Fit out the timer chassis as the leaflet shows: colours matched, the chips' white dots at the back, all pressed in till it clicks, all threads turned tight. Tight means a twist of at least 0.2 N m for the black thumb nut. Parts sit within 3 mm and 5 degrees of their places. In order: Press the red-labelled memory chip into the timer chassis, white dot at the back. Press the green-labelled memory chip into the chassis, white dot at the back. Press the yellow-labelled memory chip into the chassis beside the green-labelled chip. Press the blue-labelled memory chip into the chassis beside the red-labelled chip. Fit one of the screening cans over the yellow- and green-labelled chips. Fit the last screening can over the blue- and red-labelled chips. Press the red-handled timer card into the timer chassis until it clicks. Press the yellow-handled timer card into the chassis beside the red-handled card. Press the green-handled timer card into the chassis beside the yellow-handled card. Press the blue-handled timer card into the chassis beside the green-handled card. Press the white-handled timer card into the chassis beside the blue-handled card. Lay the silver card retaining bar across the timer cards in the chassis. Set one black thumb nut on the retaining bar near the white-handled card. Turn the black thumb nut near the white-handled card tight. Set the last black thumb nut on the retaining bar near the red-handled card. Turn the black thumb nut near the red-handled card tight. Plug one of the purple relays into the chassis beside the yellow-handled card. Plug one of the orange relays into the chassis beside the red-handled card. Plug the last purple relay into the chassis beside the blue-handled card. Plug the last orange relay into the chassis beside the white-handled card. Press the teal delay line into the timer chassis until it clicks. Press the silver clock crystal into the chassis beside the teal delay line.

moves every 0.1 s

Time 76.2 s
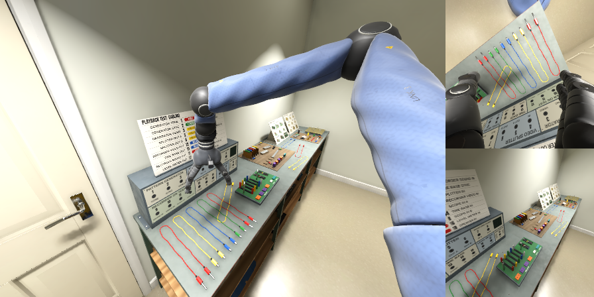C525 R485605379500600500402500479152t500408677i515590678m485590678e588487355 E488525

R499499498
hold
B501497501
B502494502
B502491503
B503488504
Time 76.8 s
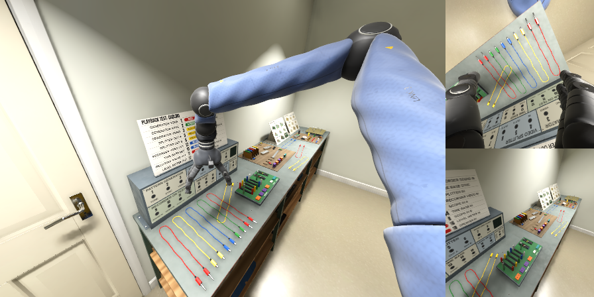C525 R486605379500600500402500479152t500408677i515590678m485590678e589487356 E488525

B504485505
B504482506
R499499499 B505479507
B506476508
B507474509
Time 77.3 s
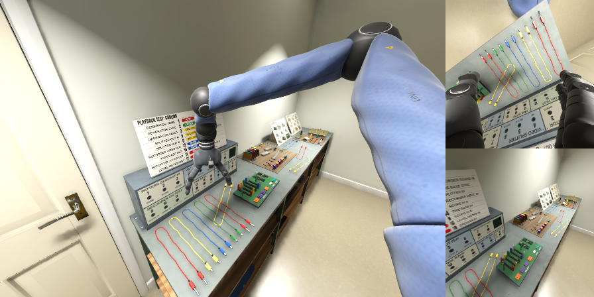C525 R485605379500600500402500479152t500408677i515590678m485590678e589487357 E488525

B507471510
B508468511
B509465511
B510463512
B510461513
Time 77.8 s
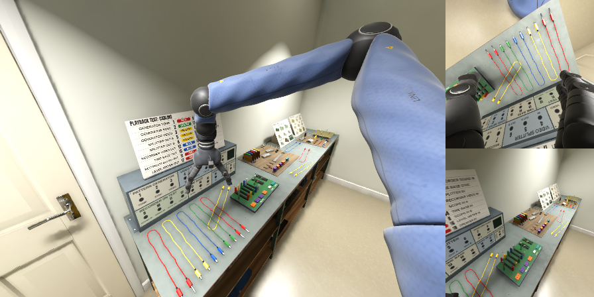C525 R485605379500600500402500479152t500408677i515590678m485590678e588487356 E488525

B511458515
B511456515
B511455515
B512452516
B513451517
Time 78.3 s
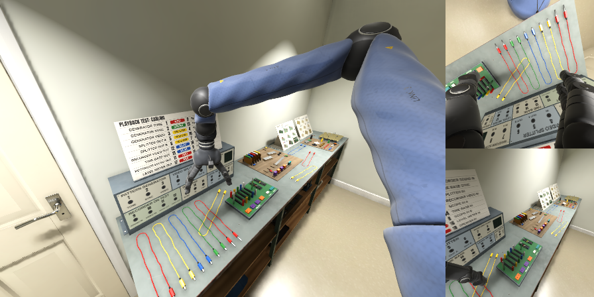C525 R485605379500600500402500479152t500408677i515590678m485590678e588487356 E488525

B514448517
B514447518
B514445519
B515444519
B515443519
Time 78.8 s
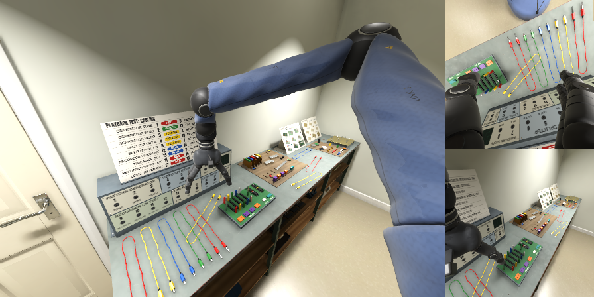C525 R485605379500600500402500479152t500408677i515590678m485590678e588487356 E488525

B515441520
B515441520
B516440520
B517439520
B516439521
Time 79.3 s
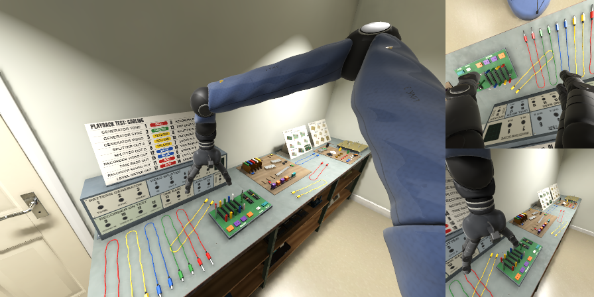C525 R485605379500600500402500479152t500408677i515590678m485590678e588487356 E488525

B516438521
B516438521
B517438521
B517438521
B517437521
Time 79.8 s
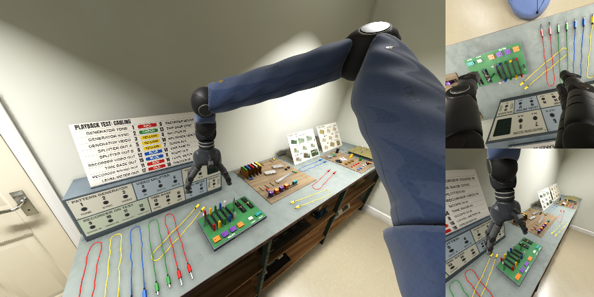C525 R485605379500600500402500479152t500408677i515590678m485590678e588487356 E488525

B516438521
B516439521
B516439520
B516440520
B515441520
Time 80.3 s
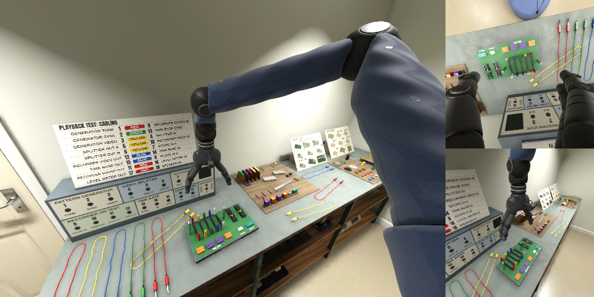C525 R485605379500600500402500479152t500408677i515590678m485590678e588487356 E488525

B515443520
B515443519
B515445518
B514447518
B513448518
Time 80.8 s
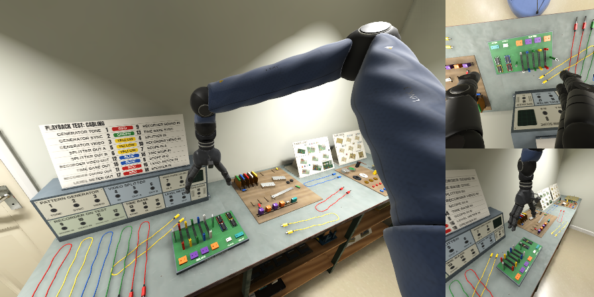C525 R485605379500600500402500479152t500408677i515590678m485590678e588487356 E488525

B513450517
B513451516
B512453516
B511456515
B511458514
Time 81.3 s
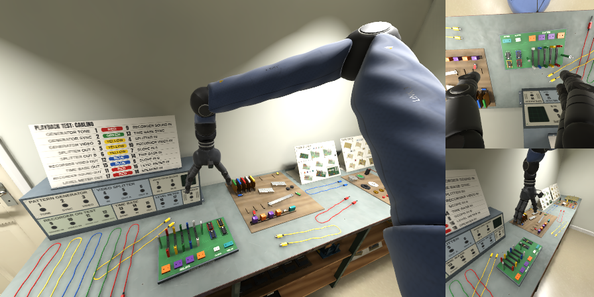C525 R485605379500600500402500479152t500408677i515590678m485590678e588487355 E488525

B510461513
B510463513
B509464512
B508467511
B507470510
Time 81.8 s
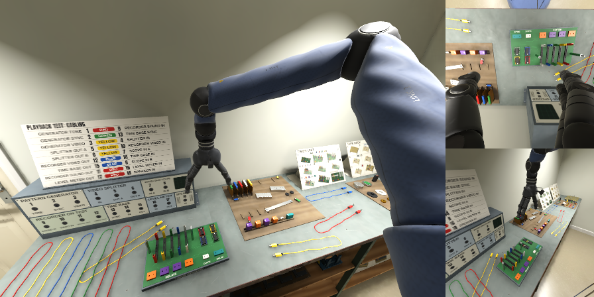C525 R485605379500600500402500479152t500408677i515590678m485590678e588487355 E488525

B507473509
B507476508
B506479507
B505481507
B503484506
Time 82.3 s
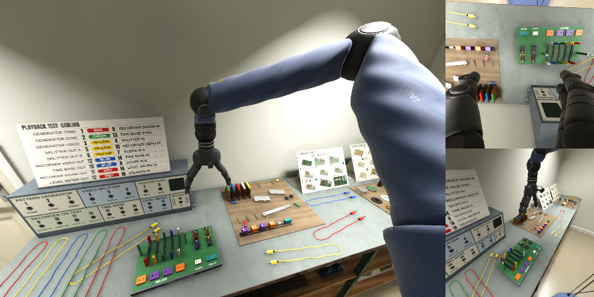C525 R485605379500600500402500479152t500408677i515590678m485590678e588487355 E488525

B503488504
B502491503
B502493502
hold
hold
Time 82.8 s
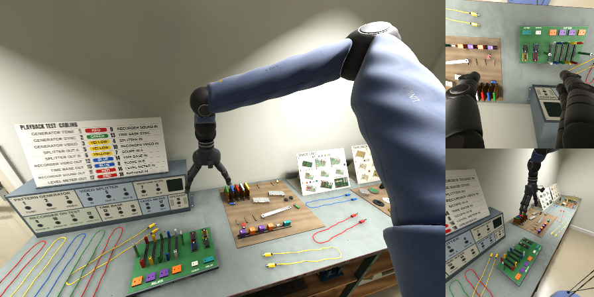C525 R485605379500600500402500479152t500408677i515590678m485590678e588487356 E488525

hold
hold
E502509
E506532
E512563
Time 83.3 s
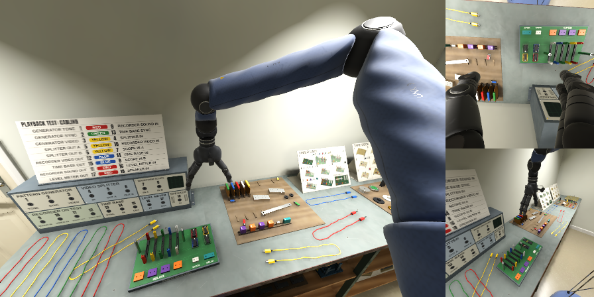C527 R486604379500600500402500479152t500408677i515590678m485590678e589486355 E488527

E516588
E518595
E515578
hold
hold
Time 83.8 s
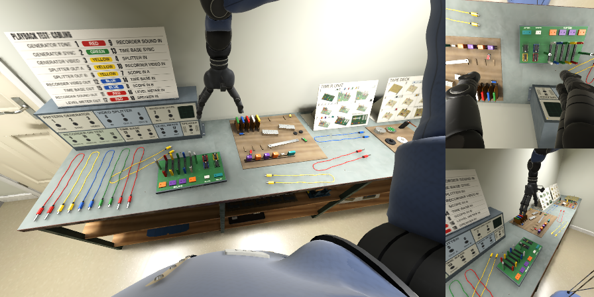C550 R498595383500600500401500487152t500408677i515590678m485590678e599477351 E493550

hold
hold
hold
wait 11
R501494499t500506500i500494500m500494500
R505490500t500512500i500488500m500488500
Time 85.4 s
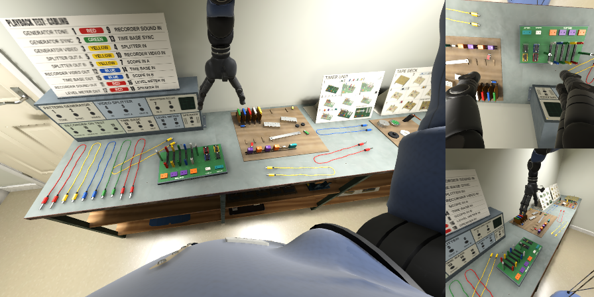C552 R499594383500600500401500487152t500409677i515590678m485590678e599476350 E493552

R513492501t500511500i500489500m500489500
R522498502500501500500t500509499i500490499m500490499
R530507504500502500500t500507499i500489499m500489499
R533514505500503500500t500506500i500489500m500489500e527511495
R533519505500504499500t500506500i500488500m500488500
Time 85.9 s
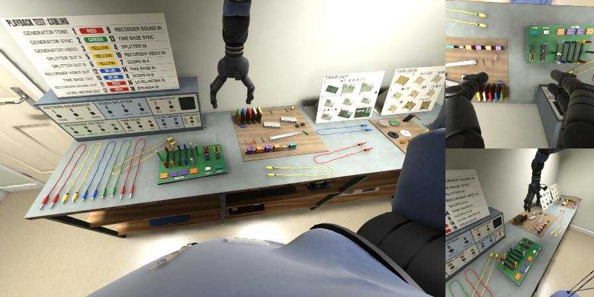C552 R511595385499600500401499490121t500426677i515569678m485569678e610479347 E493552

R532520505500505499500t500507500i500488500m500488500
R531522504500505499500t500508500i500488500m500488500
R531523504501504500500t500508500i500488500m500488500
R529525504501504500500t500509500i500488499m500488499e523518497
R527527504500505500500t500509500i500488494m500488494e519518499
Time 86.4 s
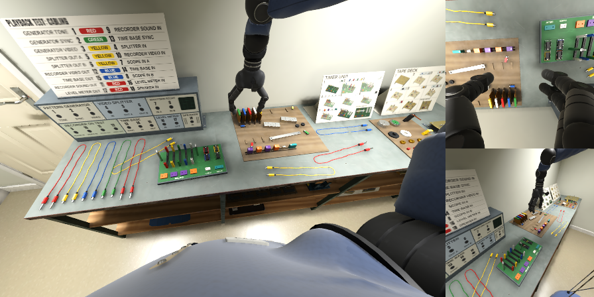C552 R528608388499600500400499498090t500438677i515550678m485550678e623487346 E493552

R523530503500505499500t500510500i500488488m500488488e516520502
R520532503501504499500t500510500i500487484m500487484e515522503
R517535502501504500500t500510498i500489488m500489488e513524504
R516536501500505500500t500512490i500490494m500490494e512524505
R513536501500505500500t500512485i500491498m500491498e509524506
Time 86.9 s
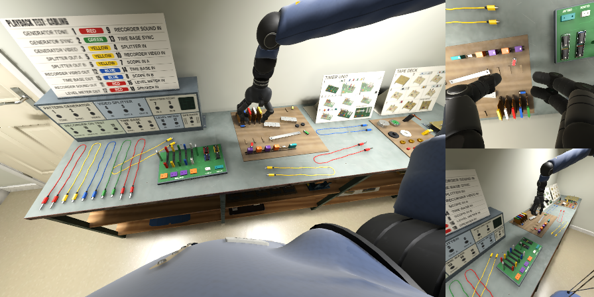C552 R538624390500600500400500505057t500452675i515532661m485532661e630498347 E493552

R510537501501505500500t500512485i500495500m500495500e507525507
R508538501501505500500t500510491i500495500m500495500e508531508
R507538500501504500500t500508496e511541509
R505538499500504500500t500506499e509541509
R505538499500504500500t500505500e504533508
